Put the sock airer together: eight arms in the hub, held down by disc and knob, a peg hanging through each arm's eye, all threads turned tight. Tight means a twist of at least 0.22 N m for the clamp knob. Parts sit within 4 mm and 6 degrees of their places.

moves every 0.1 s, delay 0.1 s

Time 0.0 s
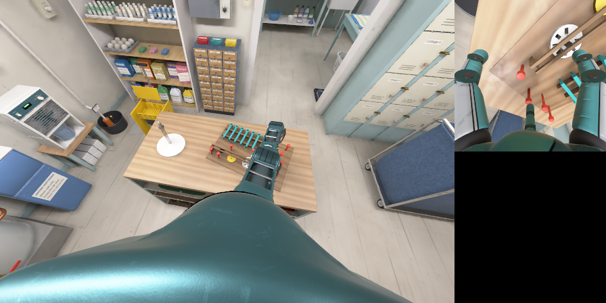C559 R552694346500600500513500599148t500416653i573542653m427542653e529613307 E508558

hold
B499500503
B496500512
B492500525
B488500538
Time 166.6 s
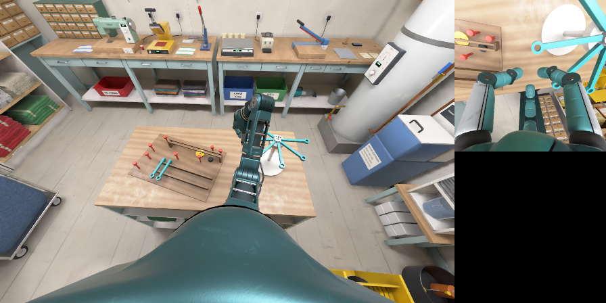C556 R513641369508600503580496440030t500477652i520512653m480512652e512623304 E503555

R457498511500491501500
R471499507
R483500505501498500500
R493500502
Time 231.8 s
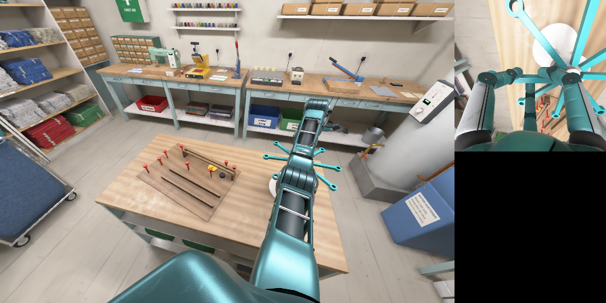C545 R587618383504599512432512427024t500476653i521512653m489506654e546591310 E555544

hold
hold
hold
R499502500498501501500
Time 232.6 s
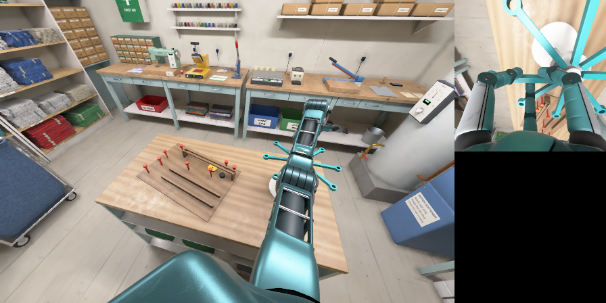C545 R586620383504599510431510428024t500476653i521512653m489506654e545591310 E555544

R500503499
R500503499
R500503499
R500503499
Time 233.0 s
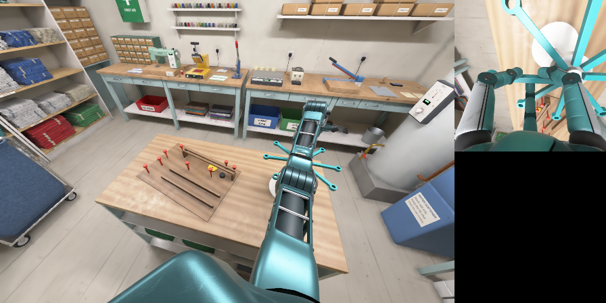C545 R586621383504599510431510428024t500476653i521512653m489506654e545592310 E555544

hold
hold
hold
hold
R500502501499500500500
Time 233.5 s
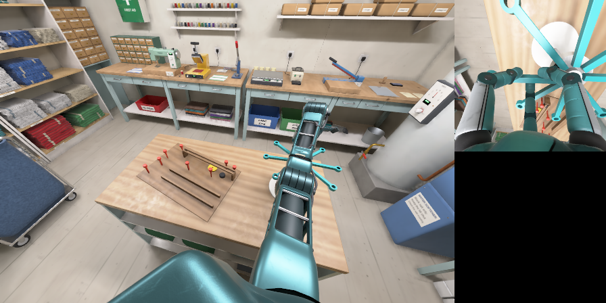C545 R586622383504599510431510428024t500476653i521512653m489506654e545593309 E555544

R500506501498499499500
R500508501497499499500
R500509501498500500500
R501507501499501500500
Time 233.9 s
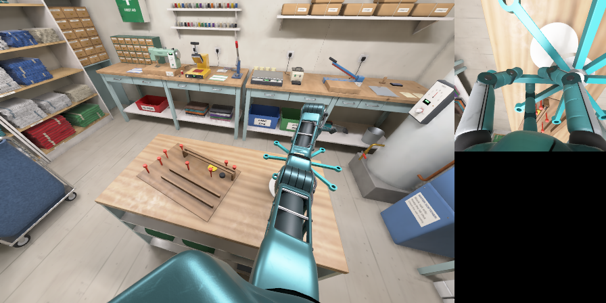C545 R586625383504600507432508427024t500476653i521512653m489506654e545591310 E555544

R501506500
hold
hold
hold
Ri499500500m505497498
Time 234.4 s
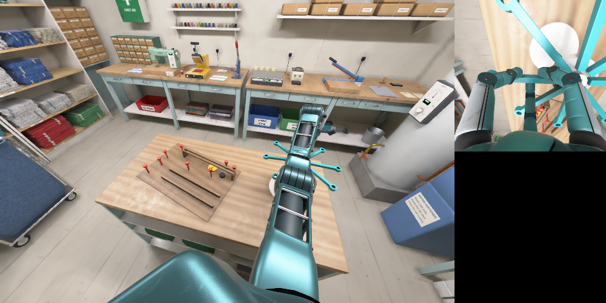C545 R586626383504600507431508428024t500476653i521512653m489506654e545591310 E555544

R500500500499499500500t500499500m501500500
Ri501501500m499500500
R500500500500500500500t500498500i502501500m499501500
Rt500497500i503502500m499501499
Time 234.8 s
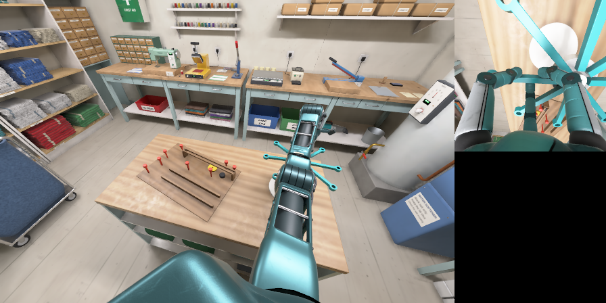C545 R586626383504600506432507427026t500475653i521512653m488507654e545591310 E555544

Rt500497500i503502500m498501499
R500497500t500492500i507504500m490506499
R500493500t500488500i510506500m481511499
R500486500t500485499i514508499m479512499
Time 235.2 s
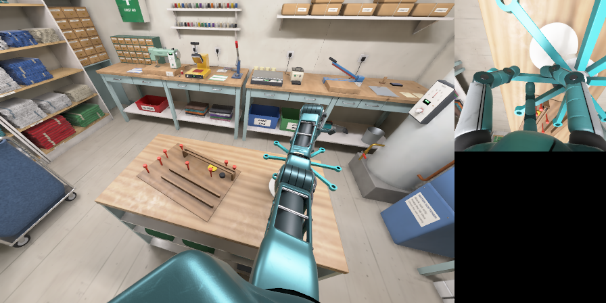C545 R586625383504600506432507427043t500466653i528516653m479512653e545590310 E555544

R500481499500502499500t500484499i515509499m480512499
R501477494501510495500t500483500i516509500m482510500
R501477489503519489500t500482500i516509500m483510500
R502480484506528483500t500482500i516509500m484509500
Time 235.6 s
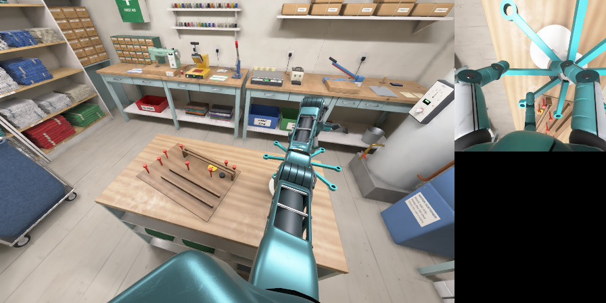C545 R587617382510599507425512435084t500448653i544525653m459524653e544589311 E555544

R503482480509534480500t500483500i515509500m485509500
R503485478512537479500t500491500i509505500
R503488478515537478500t500497500i503502500
R504490478518535478500t500501500
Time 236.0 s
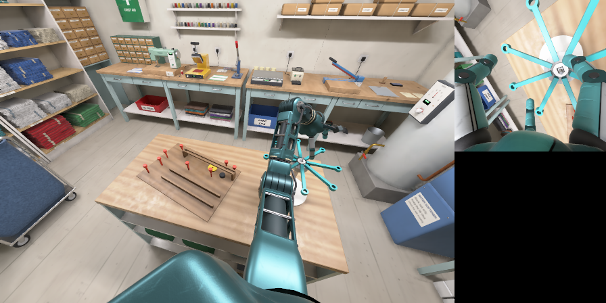C545 R589609372545589509412546488120t500430653i560534653m442534653e532602311 E555544

R504490478521533478500
R505491477525531478500
R505491476527528478500
R505492474527524479500
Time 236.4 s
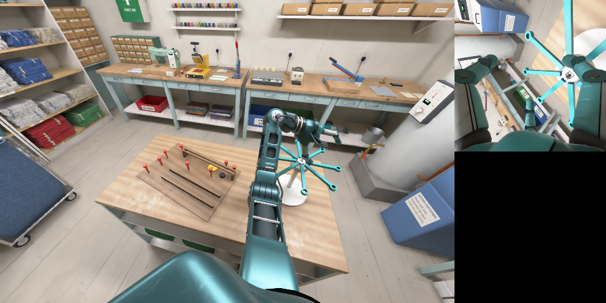C545 R592605364571569510433563538120t500431653i559534653m441534653e527608309 E555544

R506493474526521481500
R506495479520515486500
R504497485512508491500
R503499490506504495500
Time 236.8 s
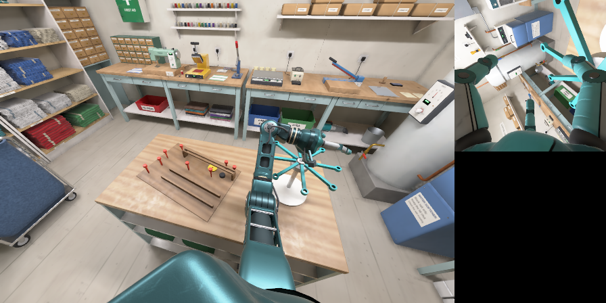C545 R595601354588546510463556574120t500431653i559534653m441534653e524617305 E555544

R502500494
hold
R500500499
hold
hold
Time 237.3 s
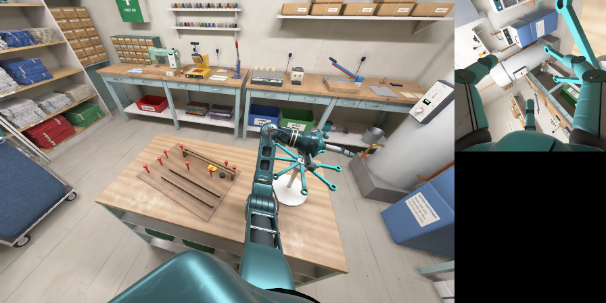C545 R595601352589544509465556575120t500431653i559534653m441534653e525618304 E555544

B500500499
B500500489
B500500472
R502500499 B500500454
R503500498 B500500443
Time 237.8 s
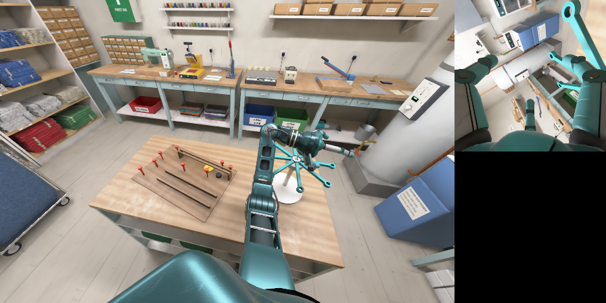C545 R595601352589544509465556575120t500431653i559534653m441534653e524618304 E555544

B500500439
R501500499 B500500443
B500500453
B500500470
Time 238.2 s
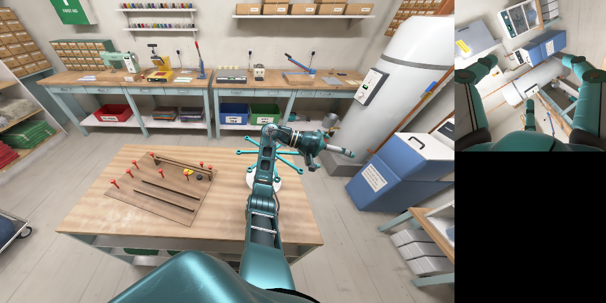C545 R596601352589544509465556575120t500431653i559534653m441534653e523618304 E555544

R498500501 B498500490
R497500502 B491500508
R497499501 B478500524
R496498499 B464499537
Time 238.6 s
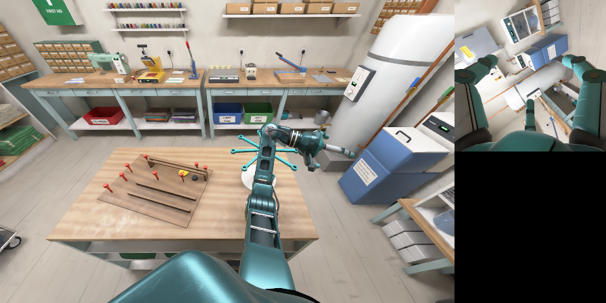C545 R595602352589545509464556575120t500431653i559534653m441534653e525618303 E555544

B452498548
R494496497 B443497555
B439497558
B437497560
